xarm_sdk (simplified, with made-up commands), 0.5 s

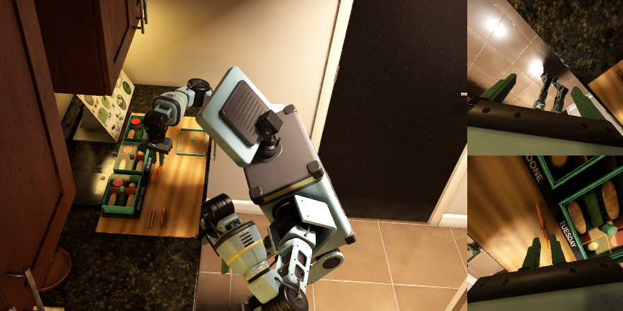R 481 -255 76, 0 -1 -100, 88 -48 0, 20. L 343 318 208, 0 0 -100, 35 -94 0, 110. Base. Camera 518 1207 1446, -17 -72 -67, -98 18 6
right.set_servo_cartesian([480.9, -254.5, 76.0, 179.9, 0.3, 61.1])
right.set_gripper_position(152)
left.set_servo_cartesian([342.7, 317.7, 207.5, 179.9, -0.2, 20.2])
left.set_gripper_position(850)
base.move(0.0, 0.0, 0.0)

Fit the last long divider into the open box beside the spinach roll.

right.set_servo_cartesian([479.5, -255.4, 51.8, 179.9, 0.2, 61.1])
left.set_servo_cartesian([342.8, 317.9, 207.8, 179.9, -0.2, 20.2])
base.move(-0.1, -0.1, 0.0)
